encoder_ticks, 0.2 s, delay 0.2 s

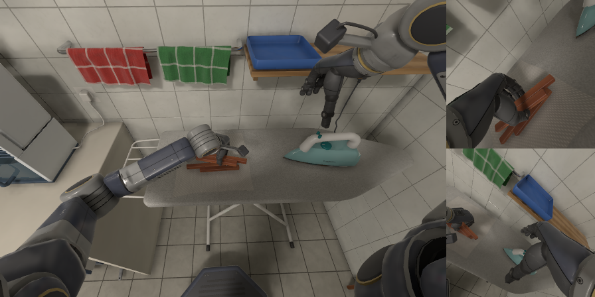R joints 58 95 -45 110 -99 107 -134, 433 -238 1244, 0 0 -100, 100 0 0, 96, tips 15 -12 123, 21 106 124, 4 106 125, -13 107 122, -28 104 102. L joints 16 57 -77 90 29 -75 47, 521 -30 949, 0 0 -100, -94 35 0, 31, tips 15 -20 124, 21 -67 126, 5 -65 125, -13 -63 122, -28 -90 109. Torso joints 636. Base. Camera 111 -6 1493, 64 -4 -77, -7 -100 0
2711,3129,1540,3304,920,3268,528,96,15,-12,123,21,106,124,4,106,125,-13,107,122,-28,104,102,2235,2693,1177,3071,2383,1198,2579,31,15,-20,124,21,-67,126,5,-65,125,-13,-63,122,-28,-90,109,636,0,0,2048

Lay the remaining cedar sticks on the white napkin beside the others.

2711,3128,1539,3305,919,3268,528,96,15,-12,123,21,106,124,4,106,125,-13,107,122,-28,104,102,2257,2649,1164,3085,2288,1136,2703,17,15,-35,121,21,-60,124,5,-61,124,-12,-60,121,-28,-90,109,637,0,0,2048
